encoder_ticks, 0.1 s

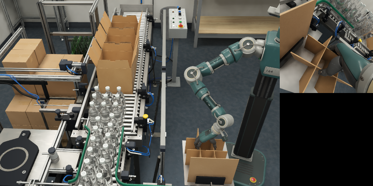R joints 48 51 -81 102 34 -89 129, 476 -251 126, -1 15 -99, 33 -93 -14, 76, tips 17 3 125, 21 95 126, 4 95 125, -13 94 122, -28 93 107. Torso joints 832. Base. Camera 1560 -173 1436, -69 -31 -65, -39 92 -3
2599,2632,1131,3214,2438,1036,3517,76,17,3,125,21,95,126,4,95,125,-13,94,122,-28,93,107,832,0,0,2048

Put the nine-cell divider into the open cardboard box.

2608,2646,1141,3239,2452,1021,3512,61,14,41,120,21,75,127,4,79,124,-12,88,122,-28,92,108,832,0,0,2048
